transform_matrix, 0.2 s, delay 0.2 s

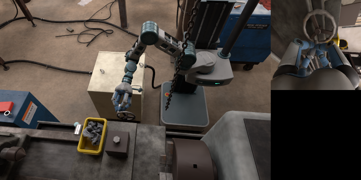R 452 -520 895, 95 -16 -27, 3 -81 59, 10, tips 0 -19 155, 9 0 154, 0 10 155, -22 0 158. Camera 889 -354 1773, -55 -8 -83, -10 99 -3
matrix: 0.313 0.032 0.949 0.452 0.564 -0.810 -0.158 -0.520 0.764 0.585 -0.271 0.895; gripper: 0.010; thumb: 0.000 -0.019 0.155; index: 0.009 0.000 0.154; middle: 0.000 0.010 0.155; ring: -0.022 0.000 0.158

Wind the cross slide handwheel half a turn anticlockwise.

matrix: 0.253 0.197 0.947 0.450 0.906 -0.391 -0.160 -0.517 0.339 0.899 -0.277 0.924; gripper: 0.000; thumb: -0.001 0.005 0.142; index: -0.020 -0.001 0.131; middle: -0.004 -0.022 0.130; ring: 0.021 -0.001 0.125
